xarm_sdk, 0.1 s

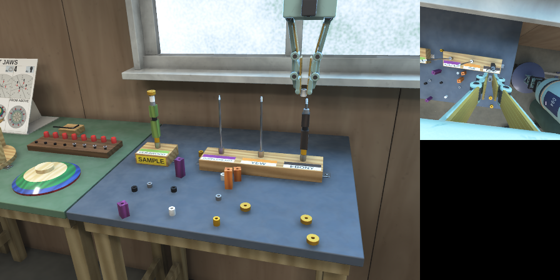R 588 -196 263, 1 1 -100, -100 1 -1, 14. Base. Camera 562 721 515, 27 -87 -41, -96 -28 -5
arm.set_servo_cartesian([588.2, -195.8, 263.1, -179.2, 0.6, -90.7])
arm.set_gripper_position(69)
base.move(0.0, 0.0, 0.0)

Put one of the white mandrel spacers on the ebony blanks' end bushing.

arm.set_servo_cartesian([580.8, -215.4, 261.1, -179.9, 0.0, -90.8])
arm.set_gripper_position(45)
base.move(0.2, 0.0, 0.0)
